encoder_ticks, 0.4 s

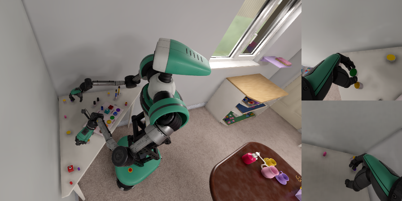R joints 22 25 -19 85 11 -65 32, 565 -272 97, 0 1 -100, 97 -23 0, 41, tips 15 19 124, 24 75 125, 7 75 126, -9 40 66, -22 39 59. L joints 46 22 -78 90 12 -95 116, 473 76 76, 9 -6 -99, -67 -75 -1, 25, tips 15 -28 125, 24 -67 126, 6 -67 125, -10 -40 64, -22 -39 58. Torso joints 355. Base. Camera 292 571 1019, -28 -66 -70, -96 16 23
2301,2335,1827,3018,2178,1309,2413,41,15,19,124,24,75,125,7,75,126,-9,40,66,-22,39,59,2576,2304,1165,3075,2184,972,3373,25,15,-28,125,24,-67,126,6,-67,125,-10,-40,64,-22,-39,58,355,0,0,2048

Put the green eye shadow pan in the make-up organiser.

2435,2297,1834,2718,2173,1443,2384,41,15,19,124,24,75,125,7,75,126,-9,40,66,-22,39,59,2574,2284,1086,3166,2158,990,3319,10,15,-32,124,23,-63,125,6,-66,125,-10,-40,64,-21,-39,58,355,0,0,2048
